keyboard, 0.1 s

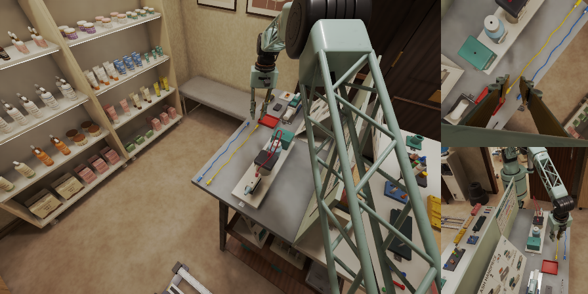R 198 652 821, 0 99 -13, -100 1 9, 32. Base. Camera 808, 0 74 67, 100 0 0

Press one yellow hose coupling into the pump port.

> d3 f2 w8 i2 e3 l1
